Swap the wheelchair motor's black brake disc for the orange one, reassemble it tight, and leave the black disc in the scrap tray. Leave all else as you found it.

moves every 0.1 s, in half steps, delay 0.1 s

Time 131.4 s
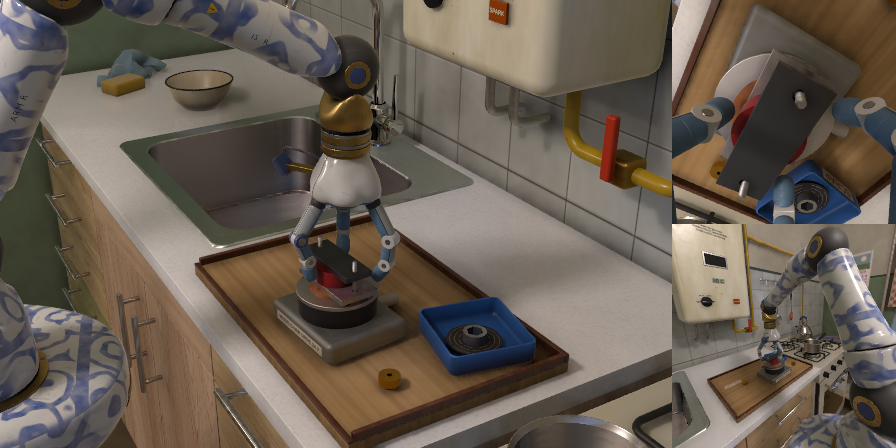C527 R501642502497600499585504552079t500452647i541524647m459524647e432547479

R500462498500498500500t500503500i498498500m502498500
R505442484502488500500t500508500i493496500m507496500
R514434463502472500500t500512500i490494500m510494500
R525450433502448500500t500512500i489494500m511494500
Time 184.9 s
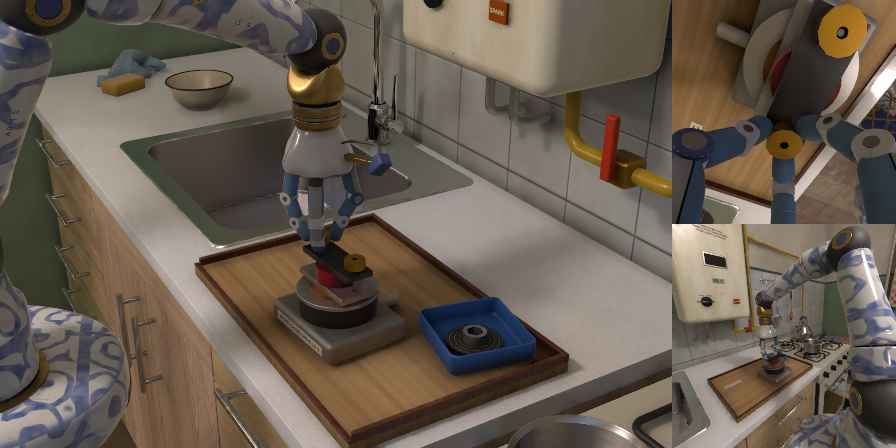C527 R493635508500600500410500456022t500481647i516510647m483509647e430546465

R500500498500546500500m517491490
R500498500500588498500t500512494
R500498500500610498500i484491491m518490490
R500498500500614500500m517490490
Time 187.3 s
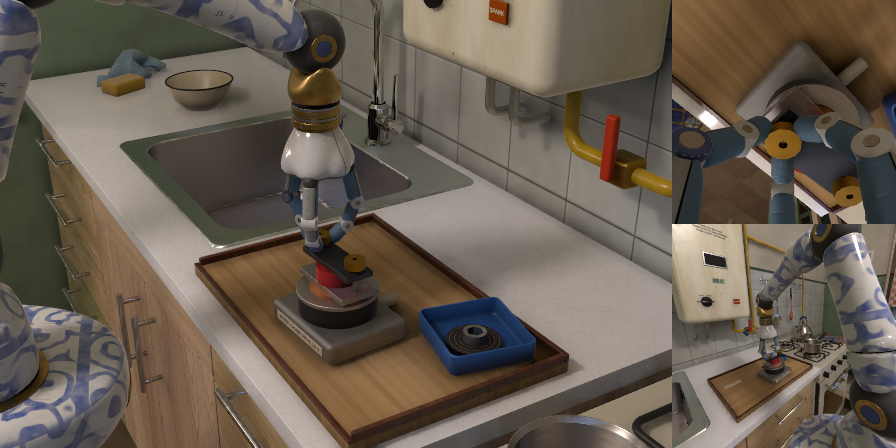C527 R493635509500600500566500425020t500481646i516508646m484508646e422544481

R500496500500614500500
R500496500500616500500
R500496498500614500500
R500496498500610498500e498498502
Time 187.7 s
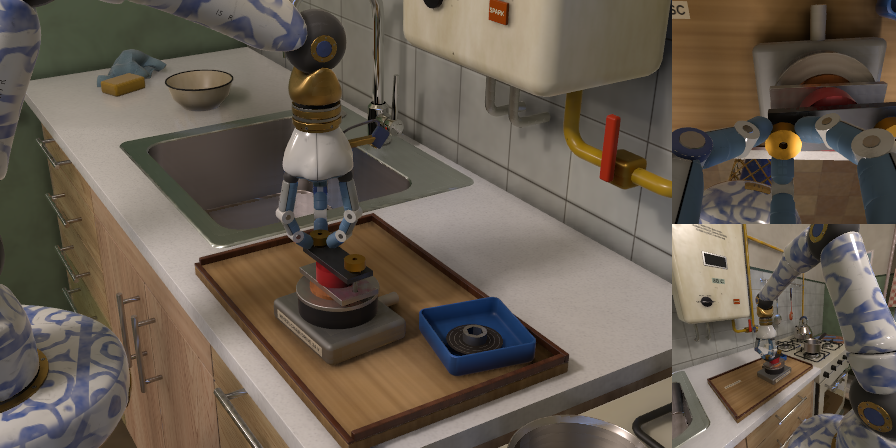C527 R493635509500600500490500401020t500482646i515509646m483508646e422544483

R500496500500586498500
R500496500500556500500t500510495i488494494m513493493
R500496500500528500500t500503498i496498498m505497498
R500496500500504500500t500499500i501500500m499500500
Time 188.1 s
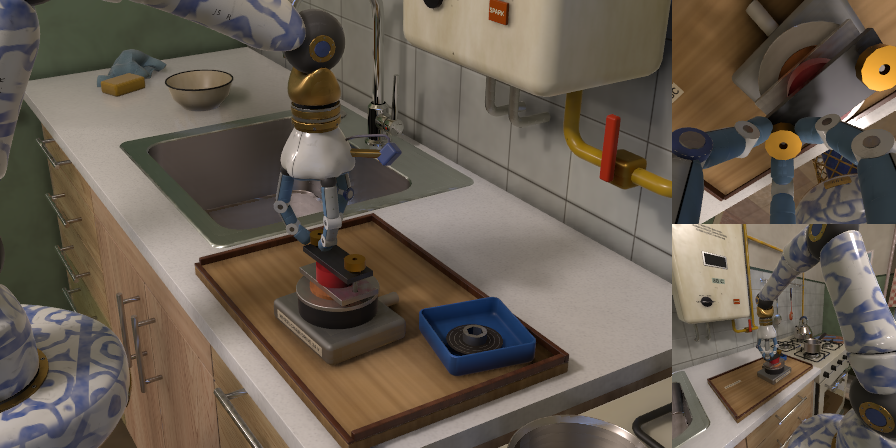C527 R493635509500600500433500425021t500482646i515509646m483508646e421543484

R500496498500478500500t500498500i501500500m499500500
R500498500500452500500t500498500i501501500m499500500
R500500500500424500500t500498500i502501500m499501500
R500500500500402500500t500498500m499501499
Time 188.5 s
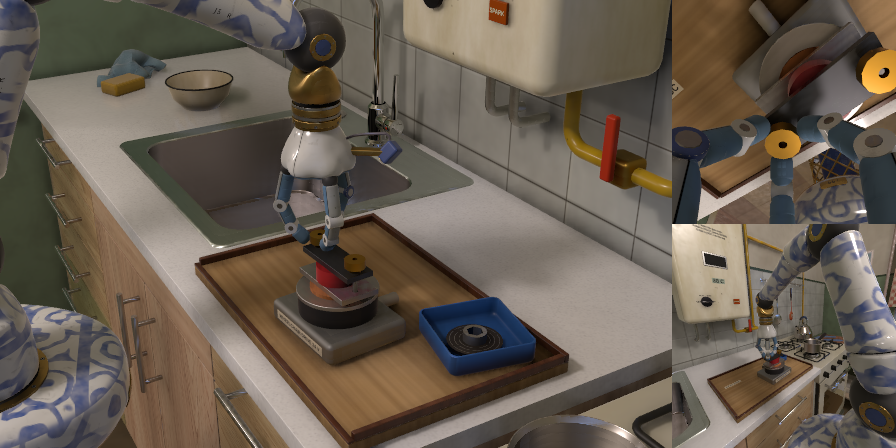C527 R493635509500600500443500418025t500479646i517510646m480509647e421543484

R500500498500392500500m499501499
R500500498498392500500t500499500i501501500m499501500
R500500500498390500500t500499500i502501500m499502500
R500500500500390500500
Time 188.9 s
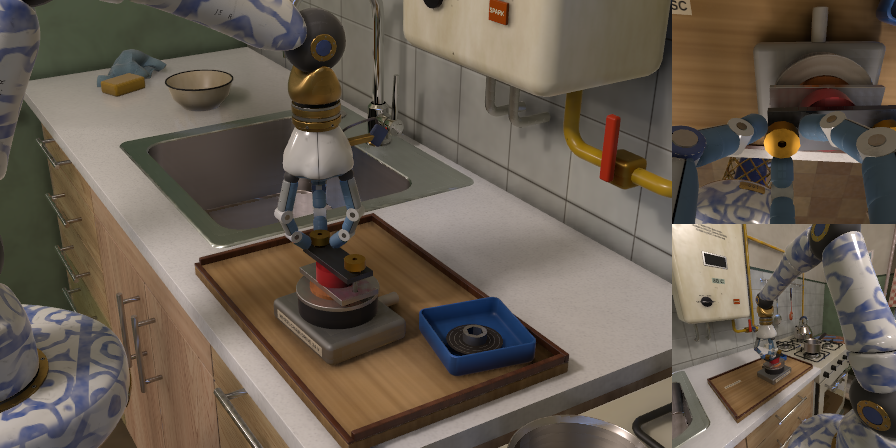C527 R493635508500600500514500401029t500477646i519511646m480510646e422543482

R500500500500390500500m500501500
R500500500500390500500
R500500500500390502500
R500500500500392502500
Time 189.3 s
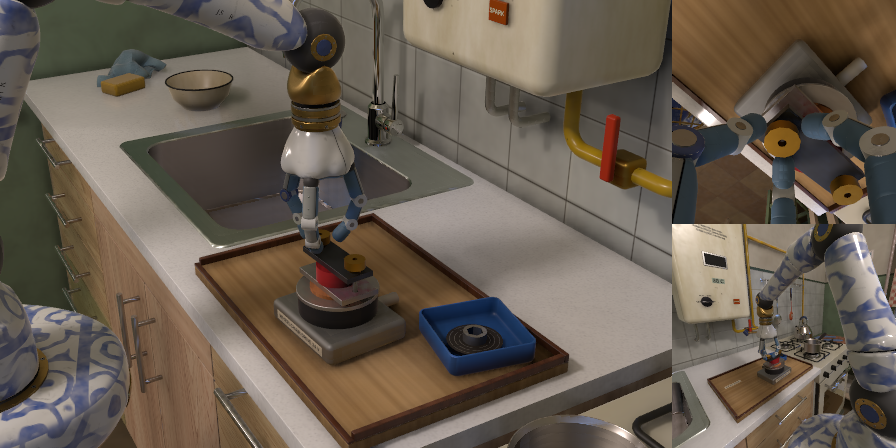C527 R493635509501600500581500441031t500477646i520512646m479512646e423543480

R500500500500390500500
R500500500500390500500
R500498500500390500500
R500500500500390500500
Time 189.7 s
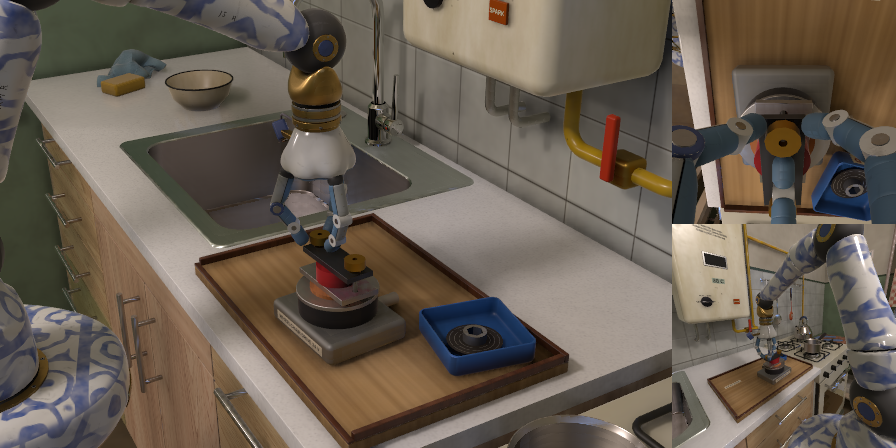C527 R493635509500600500599500516031t500477646i520512646m479512647e424544478

R498500500500390500500
R500500500498392500500
R500500500498390500500
R500500500500390500500
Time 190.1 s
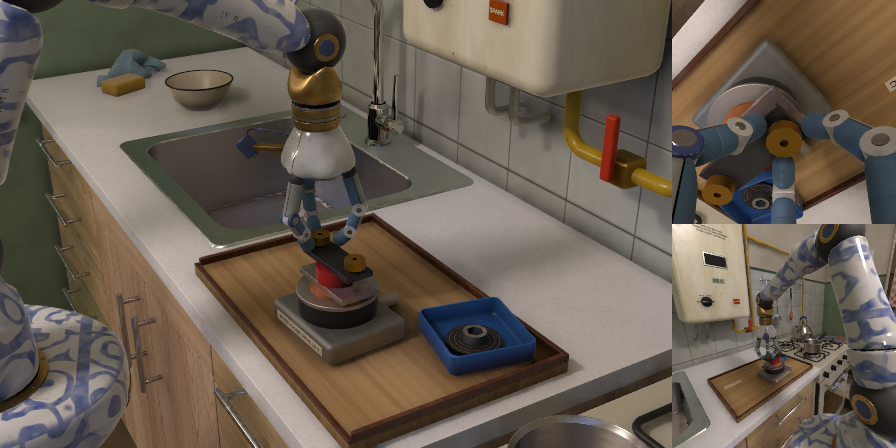C527 R493635508500600500558500582031t500477646i520512646m479512647e424544476

R500498500500390500500
R500498500500390500500
R500500500500390500500
R500500500500390500500e509504480
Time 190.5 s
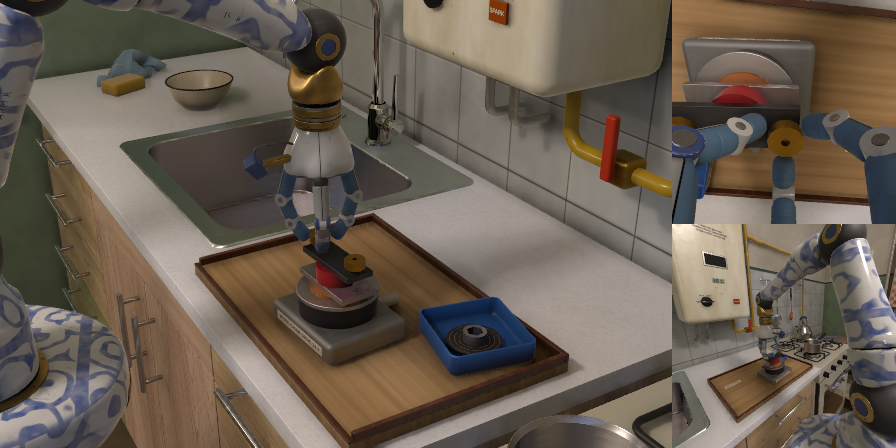C527 R493635509500600500482500598031t500477646i520512646m479512647e425544474

R500500500500392500500
R500500500500390500500
R500500500500390500500
R500500500500390500500
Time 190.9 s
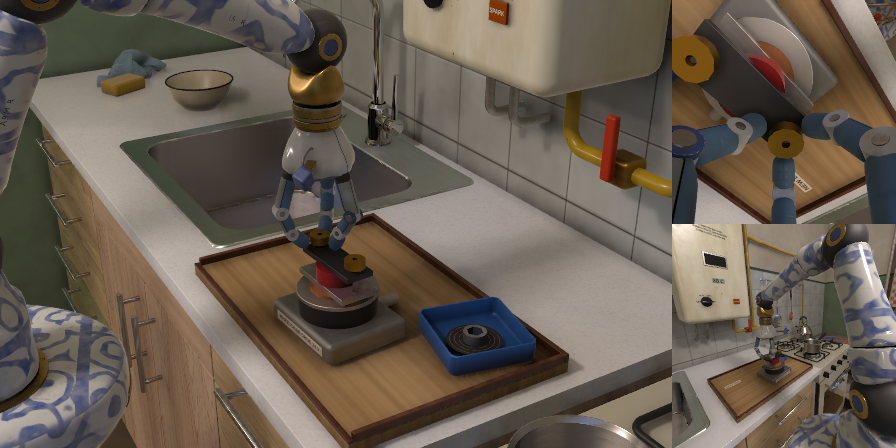C527 R493635509500600500417500556031t500477646i520512646m479512647e427545470

R500500500500390500500
R500500500500396500500t500502500i498499500m502499500
R498498500500416500500t500504500i496498500m504498500
R500498498500444498500t500504500m504498500
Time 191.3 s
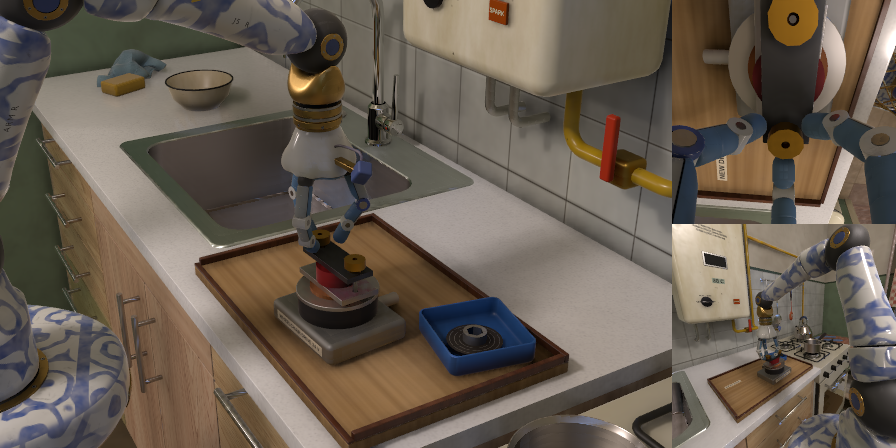C527 R493635509500600500400500490031t500477646i520512646m479512647e429546467

R500500500500472500500t500504500i496498500m504498500
Rt500504500i496497500m501500500
Rt500502499i497498498m505498498
Rt500507496i490494494m511494494
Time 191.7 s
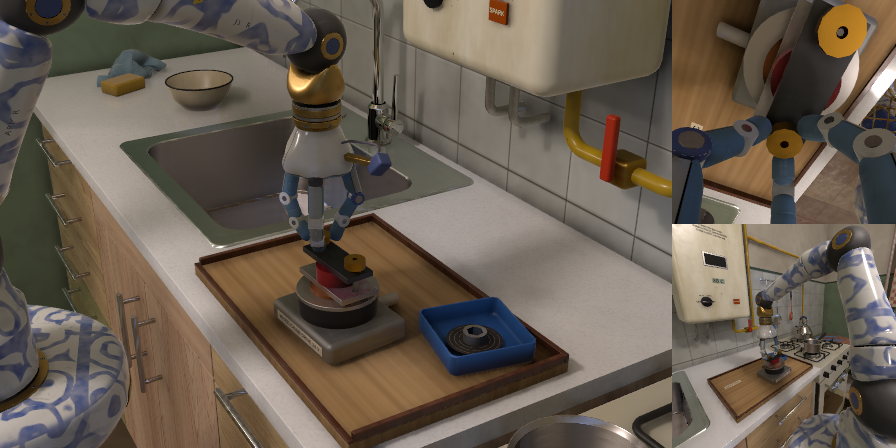C527 R493635509500600500410500456024t500481647i517510647m482510647e430546465

R500500500500508500500t500512494i484490491m518490491
R500500500500546500500t500509496i488493494m513493494
R500500500500588498500
R500500500500610498500i487494493m513493493
